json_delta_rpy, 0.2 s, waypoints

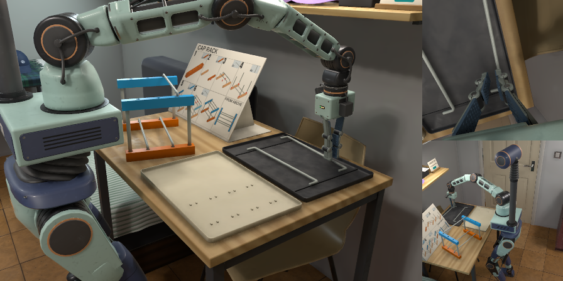R 685 -223 45, 8 -1 -100, 99 -6 9, 15. Base. Camera -189 -873 498, 52 77 -37, 83 -56 0

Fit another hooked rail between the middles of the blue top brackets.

{"arm": {"position": {"x": 14.7, "y": 36.2, "z": 1.9}, "rotation": {"roll": -0.1, "pitch": -0.3, "yaw": 0.9}}, "base": {"forward": 0.6, "left": -0.4, "turn_left": 0.0}}
